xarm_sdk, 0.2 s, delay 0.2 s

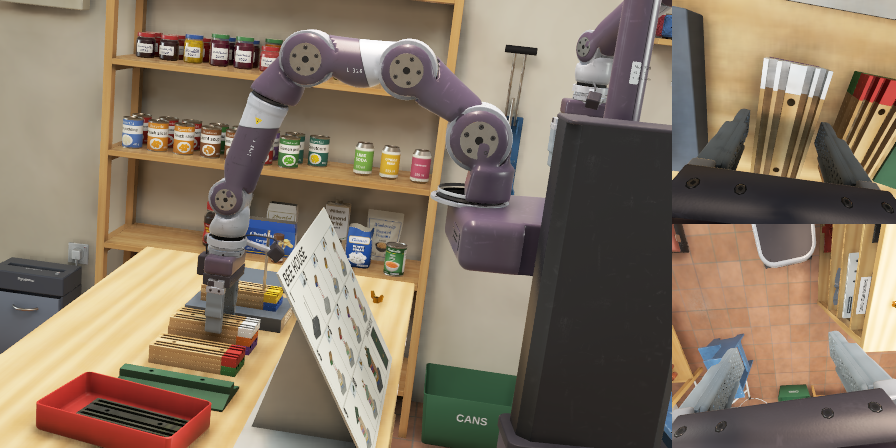R 345 -58 357, 0 0 -100, 0 100 0, 94. L 109 593 49, 0 0 -100, -99 16 0, 72. Base. Camera -1407 432 611, 97 -2 -24, 1 -99 10
right.set_servo_cartesian([344.6, -58.5, 356.8, -179.9, -0.1, -180.0])
right.set_gripper_position(850)
left.set_servo_cartesian([109.1, 592.8, 49.2, 179.8, 0.2, -99.4])
left.set_gripper_position(653)
base.move(0.0, 0.0, 0.0)

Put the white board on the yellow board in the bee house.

right.set_servo_cartesian([344.6, -58.4, 356.8, -180.0, 0.0, -180.0])
left.set_servo_cartesian([108.9, 592.9, 50.1, 179.8, 0.2, -99.4])
left.set_gripper_position(418)
base.move(0.0, 0.1, 0.0)
